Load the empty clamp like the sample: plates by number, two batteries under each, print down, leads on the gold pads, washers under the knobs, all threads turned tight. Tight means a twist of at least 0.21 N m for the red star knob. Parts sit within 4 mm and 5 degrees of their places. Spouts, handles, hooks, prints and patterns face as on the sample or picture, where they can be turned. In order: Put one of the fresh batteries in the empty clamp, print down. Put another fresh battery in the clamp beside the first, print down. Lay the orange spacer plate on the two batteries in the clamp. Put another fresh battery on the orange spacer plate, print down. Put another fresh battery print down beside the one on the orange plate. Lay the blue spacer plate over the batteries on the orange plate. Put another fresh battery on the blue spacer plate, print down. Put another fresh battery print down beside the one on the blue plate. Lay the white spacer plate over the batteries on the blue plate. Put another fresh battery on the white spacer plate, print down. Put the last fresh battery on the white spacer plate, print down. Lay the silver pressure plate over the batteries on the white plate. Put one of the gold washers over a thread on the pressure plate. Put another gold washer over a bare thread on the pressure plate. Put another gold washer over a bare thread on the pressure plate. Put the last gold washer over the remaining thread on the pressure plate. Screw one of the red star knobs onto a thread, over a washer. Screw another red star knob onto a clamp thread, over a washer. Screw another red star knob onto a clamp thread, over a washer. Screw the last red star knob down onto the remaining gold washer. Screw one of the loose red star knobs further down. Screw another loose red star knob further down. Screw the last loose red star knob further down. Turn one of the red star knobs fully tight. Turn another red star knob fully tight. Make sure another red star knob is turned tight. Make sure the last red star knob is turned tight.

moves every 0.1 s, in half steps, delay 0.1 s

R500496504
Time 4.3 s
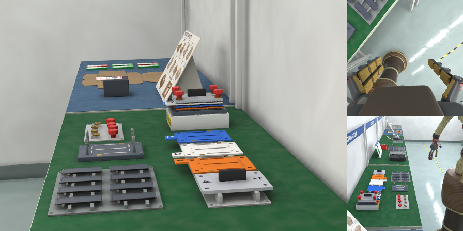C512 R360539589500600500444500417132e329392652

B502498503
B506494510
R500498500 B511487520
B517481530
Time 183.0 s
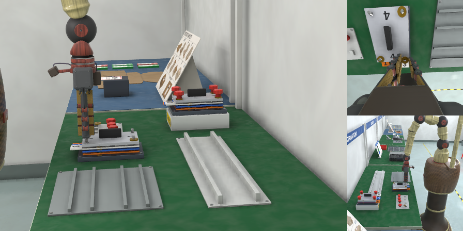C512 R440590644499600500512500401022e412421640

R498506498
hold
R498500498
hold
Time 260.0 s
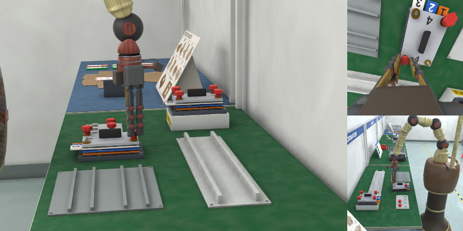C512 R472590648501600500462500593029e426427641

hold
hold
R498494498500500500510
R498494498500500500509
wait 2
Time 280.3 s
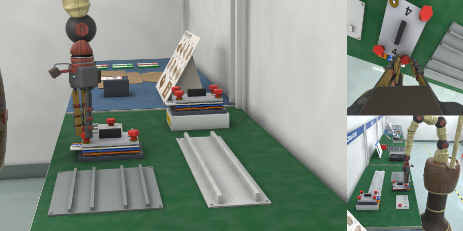C512 R440590645499600499544500410029e414420641

R500496500500616498500
R500496498500616500500
R500496498500616500500
R500496498500616500500
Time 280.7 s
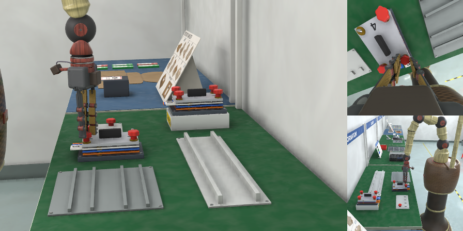C512 R440590645499600500464500407029e414420640

R500496498500614498500
R500496498500614498500
R500496498500616500500
R500496498500616500500e510498501
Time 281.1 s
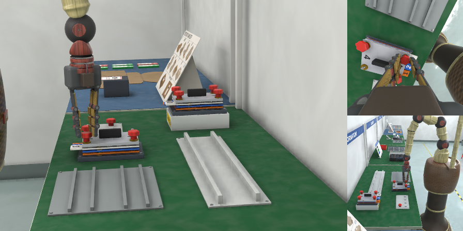C512 R440590645499600501407500462029e415420640

R500496496500616500500
R500496496500614500500e510500503
R500496496500616500500
R498494496500616500500e514500505
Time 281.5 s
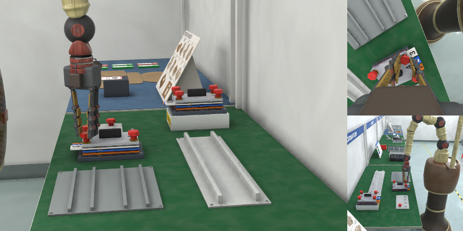C512 R440590645500600501409499542029e417419640

R498496496500608500510
R498498496500568500508
R498498496500524500500
hold
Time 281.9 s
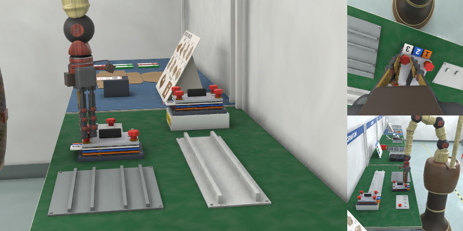C512 R440590645501600501458500591029e419419641

R496500498
hold
hold
hold
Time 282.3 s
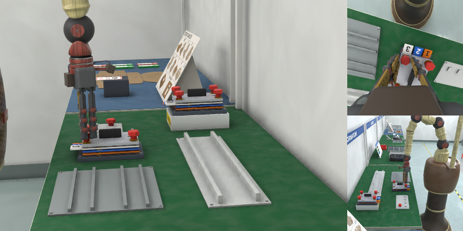C512 R440590645501600501458500591037e419419641

hold
R498496498500454500500
R498496498500410500500
R498496498500388500500
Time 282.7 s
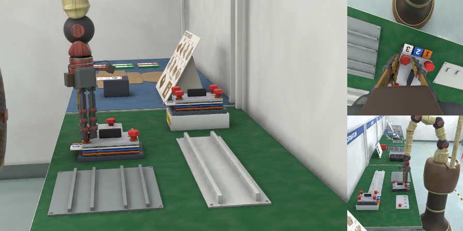C512 R440590645501600501449500586037e419419641

R498498498500386500500
R498498498500384500500
R500496498500386500500
R498496498500386500500
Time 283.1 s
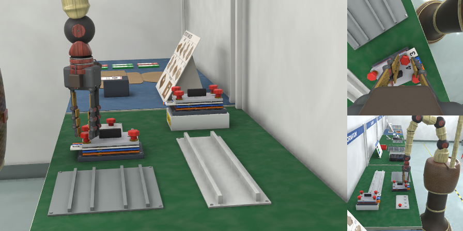C512 R440590645500600501403500522037e417420641

R498498498500386500500
R498498498500386500500
R498496498500386500500
R498496498500386500500
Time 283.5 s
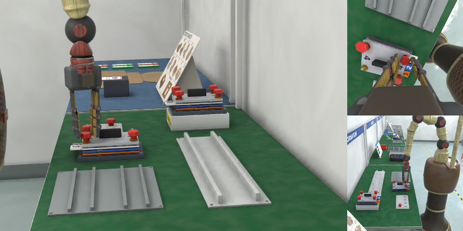C512 R440590645499600500417500445037e415420640

R498498498500386500500
R498498498500386500500
R498498498500386500500
R498496498500386500500
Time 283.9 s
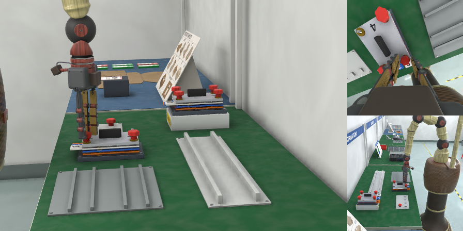C512 R440590645499600500482499402037e415420641

R498498498500386500500
R498498498500386500500
R498496498500386500500
R498496498500386500500
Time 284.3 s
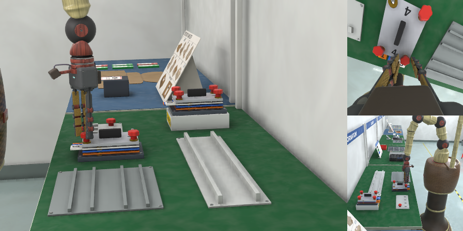C512 R440591645499600499559500420037e416420641

R498498498500386500500
R498498498500386500500
R500496498500386500500
R498496498500386500500
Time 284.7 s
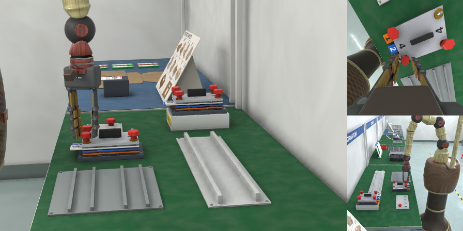C512 R440590645500600499599500488037e418419642

R498498500500386500500
R498498498500386500500
R498498498500386500500
R498498498500386500500
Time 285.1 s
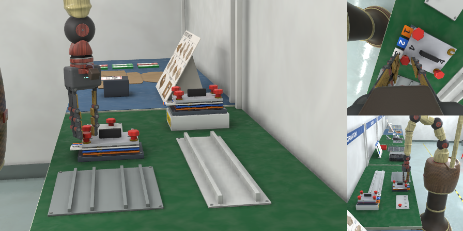C512 R440590645500600499577500564037e423418642

R498498498500394500482
R498496498500434498500
Re498504498
Re482508497
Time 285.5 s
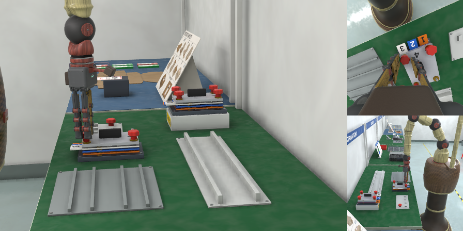C512 R440590645501600499519501598037e426418642

Re490506499
Re492506499
Re490506499
Re490506499
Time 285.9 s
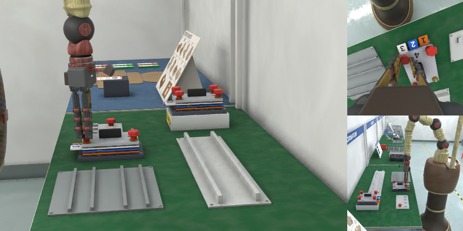C512 R440590645501600499518500598029e425418642

Re490506499
Re490506499
Re490506499
Re490506499
Re490506499
Re490506499
R494500500
Re488508501
Re490508499
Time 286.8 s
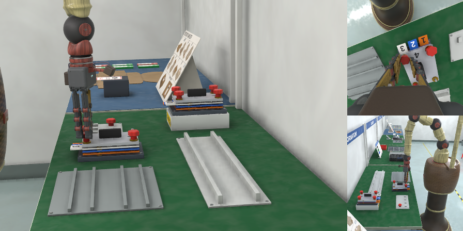C512 R440590645501600499518500598029e425418642

Re492508499
Re492508499
Re492508499
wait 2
R494500500500546502500
R494500498500590502500
R494500498500612500500
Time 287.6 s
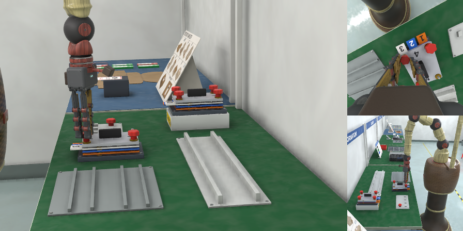C512 R440590645501600499538500593029e425418642

R494500500500614500500
R494500500500616500500
R494500500500616500500
R496500500500614500500
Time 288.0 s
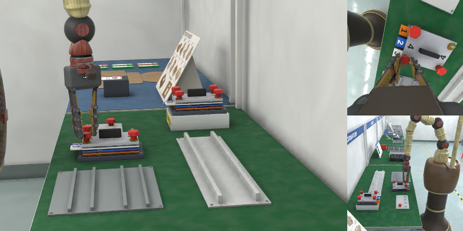C512 R440590645500600499593500537029e421419642

R496500502500614500500
R496500502502616500500
R496500502502616500500
R498500500502614500500
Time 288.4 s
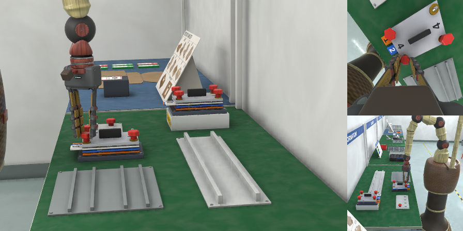C512 R440590645500600499591500458029e418420642

R498500500500614500500
R498500500500616500500
R498500500500616500500
R500500500500614500500
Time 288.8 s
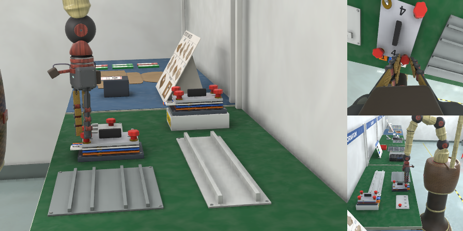C512 R439590645499600499532500405029e418420641

R500500500500614500500
R500500498500616500500
R500500498500616500500
R500498498500614500500
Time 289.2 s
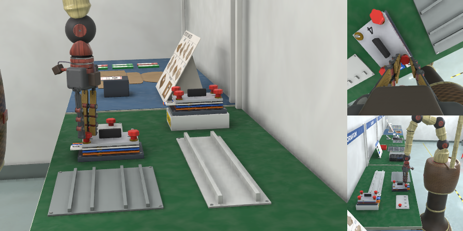C512 R439590645499600500454500411029e418420641

R500498496500614498500e508502499
R498498496500616498500
R498498496500616500500
R498498496500614500500e522502504
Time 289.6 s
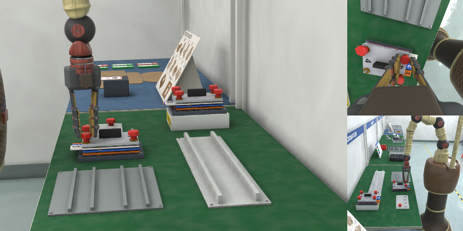C512 R440590645499600501404500473029e419419641

R498498494500614500500
R498498494500616500500
R496498494498608500500
R496498494498570500500
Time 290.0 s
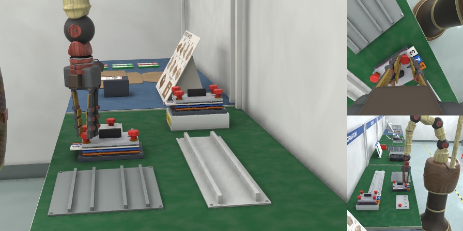C512 R440590645500600502414500551029e422419641

hold
hold
hold
R496498494500500500510
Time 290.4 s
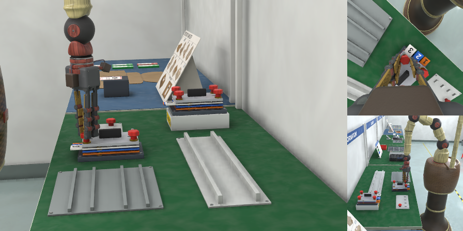C512 R440590645500600501426500567029e425418642

R496498494500500500509
hold
hold
hold
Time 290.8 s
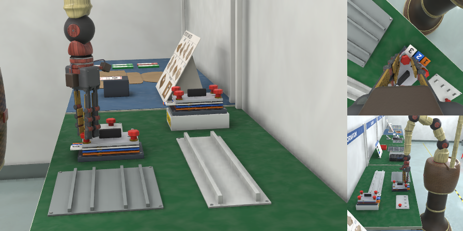C512 R440590645501600501426500568038e425418641

hold
hold
hold
hold
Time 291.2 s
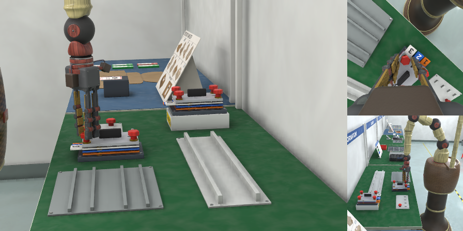C512 R440590645500600501426500567038e426418642

hold
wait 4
R498492496
R498486498
R498478500500496498500
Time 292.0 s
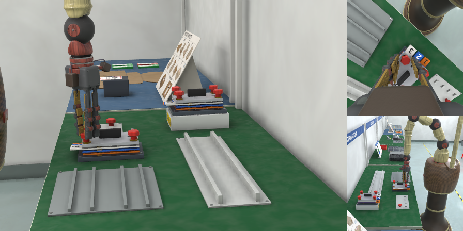C512 R440590645500600501426500567038e426418642

R496476504500488500503
R499482516500466500500
R500492532500440500500
R502498552500418500500
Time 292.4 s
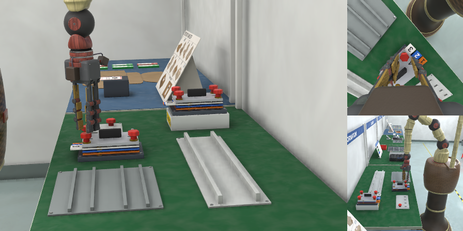C512 R440586647501600501416500554038e426414643

R503498570500404500500
R506496583502400500500
R506496587502398500500
R508494589502398500500
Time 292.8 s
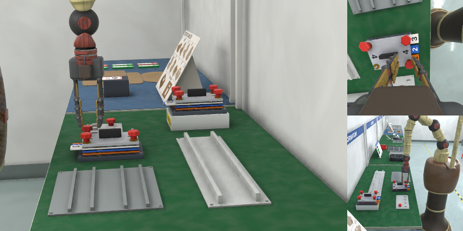C512 R441586662500600501401500490041e425414654

R506496589500398500500
R510494591500400500500
R508496589502400500500
R508496589502400500500
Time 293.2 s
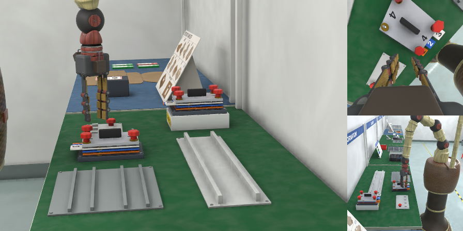C512 R443586681499600500432499426041e420416667

R506498589502398500500
R506496589502398500500
R506496589502400500500
R506496589502400500500
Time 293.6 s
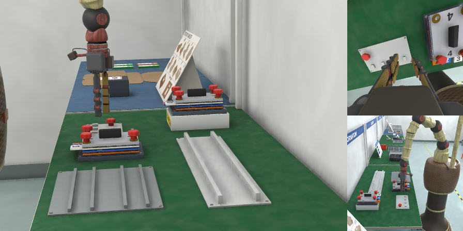C512 R444586699499600499499499400041e416418678

R506496589502398500500
R506496589502398500500
R506498589500398500500
R506506587502398500500
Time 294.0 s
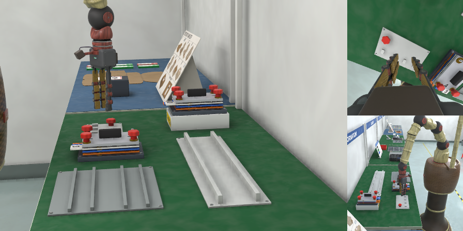C512 R445586718499600499565500424041e413422687

R506518583502400500500
R505536571502404500500
R504548558502410500500
R501540536502432500500
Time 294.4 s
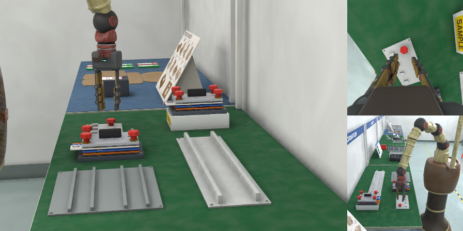C512 R447592735499600498599500484041e411430697

R499522518502456498500
R500504506502480498500
hold
R500496498
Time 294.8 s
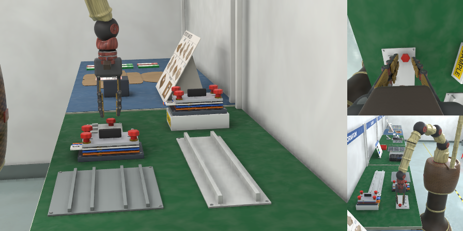C512 R447597739500600498599501512041e412436701

hold
hold
hold
hold
R498494498
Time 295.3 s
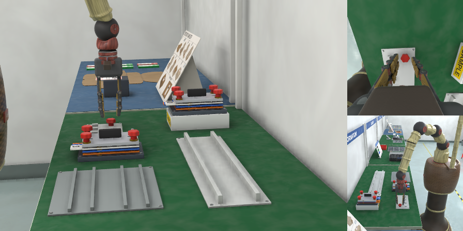C512 R447597739500600499599500512041e412437701

hold
hold
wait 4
R498506498
R498516498
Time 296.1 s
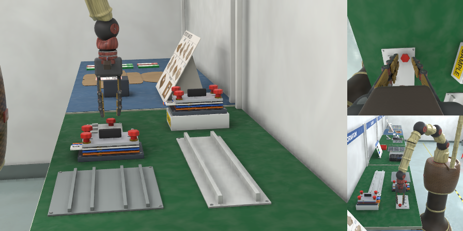C512 R447597739500600499599500511041e412436701

R498522496
R500518498
R498512496500502500500
R498504498
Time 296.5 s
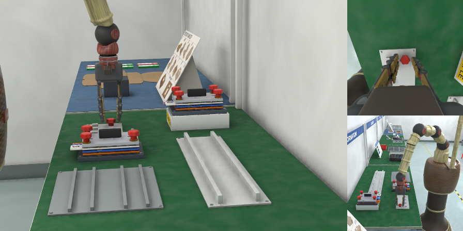C512 R448602739500600498599501511041e413440702

hold
hold
R500496498502500498480
hold
R498496498500500500500
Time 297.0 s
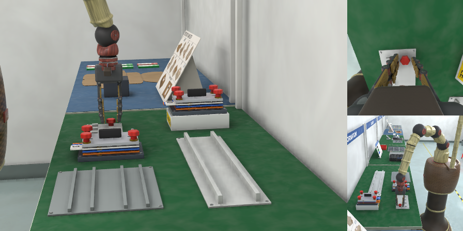C512 R447602739500600499599500511041e413441702

hold
hold
hold
hold
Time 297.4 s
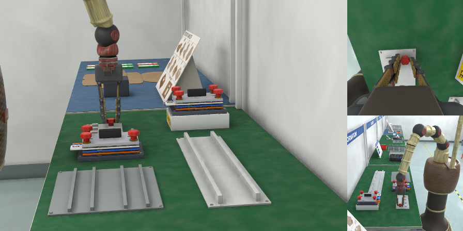C512 R447602739500600499599500511030e413441703

hold
hold
hold
R498488498
R498474498
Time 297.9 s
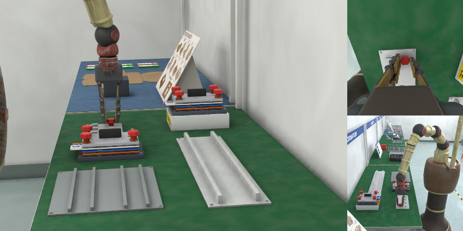C512 R447602739500600499599500511029e413441703

R500446498
R501424492500496500500
R506416472500486500500
R513424451500476500500
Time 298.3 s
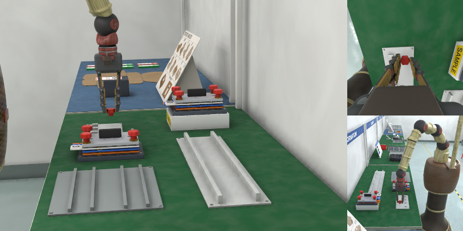C512 R448591738500600499599500513029e411433700

R523450423500458500500
R531476402498442500500
R534494388498430500500
R536496386498426500500
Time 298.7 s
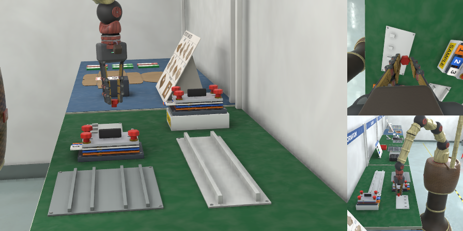C512 R453583722500600499590500544029e412423689

R534496384498424500500
R534496384498422500500
R532496384500422498500
R534498384500424498500
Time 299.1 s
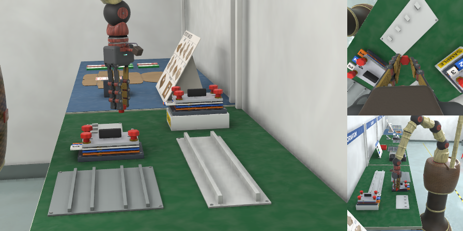C512 R461582698500600500554500584029e419420676

R534498386498428498500
R534498392498432498500
R526506412498446500500
R519514433498462500500
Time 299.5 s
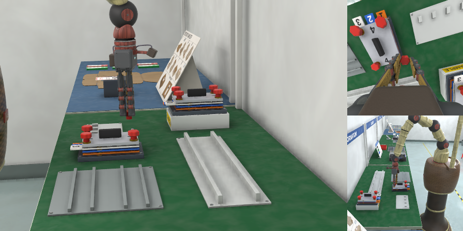C512 R468583676501600501507499600029e425419661

R511518463498480500500
R503514484
R498506496
hold
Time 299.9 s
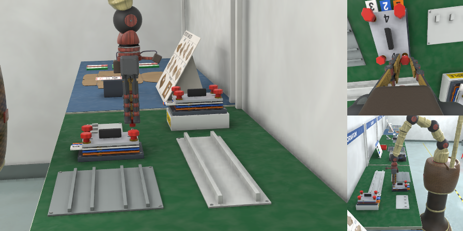C512 R471586669501600500494500600029e428422656

R498498498
hold
hold
hold
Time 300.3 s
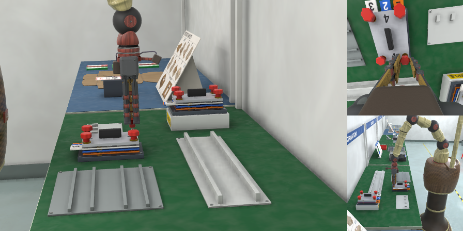C512 R470587669501600500495500600029e429422656

R498496500
R498496500500498500500
hold
hold
hold
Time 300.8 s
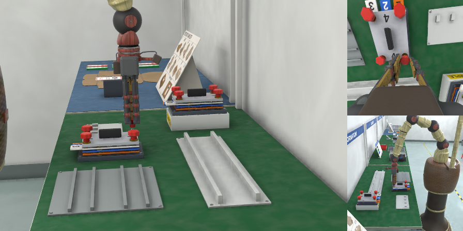C512 R471587670501600500494500600029e429422656

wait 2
R496500498
R496504498
R498506498
R498506498
R498504498
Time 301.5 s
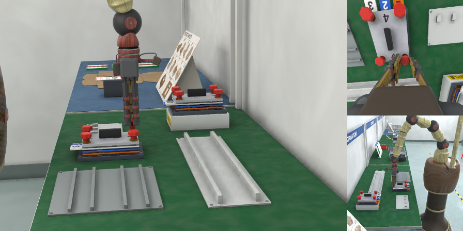C512 R470588670501600500494500600029e429423656

R498502498
hold
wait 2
R498500498
R498502498
